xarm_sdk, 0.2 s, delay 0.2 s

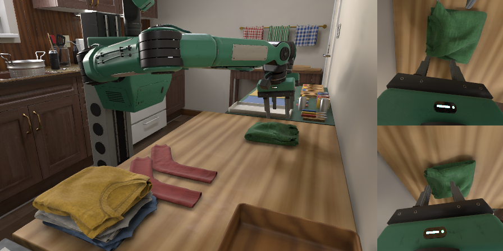R 677 -53 107, 12 21 -97, -99 0 -13, 51. L 679 81 106, 13 -21 -97, -99 -2 -13, 51. Base. Camera 778 -946 352, -42 85 -32, 90 44 -1
right.set_servo_cartesian([677.0, -52.7, 107.2, -172.6, 11.9, -88.4])
right.set_gripper_position(392)
left.set_servo_cartesian([678.5, 80.6, 105.7, -172.6, -11.9, -90.4])
left.set_gripper_position(393)
base.move(0.0, 0.0, 0.0)

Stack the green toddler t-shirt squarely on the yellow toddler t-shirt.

right.set_servo_cartesian([635.0, -50.2, 99.7, -165.1, 12.0, -86.9])
right.set_gripper_position(423)
left.set_servo_cartesian([641.1, 78.4, 98.1, -165.2, -11.4, -92.3])
left.set_gripper_position(424)
base.move(0.0, -0.1, 0.0)
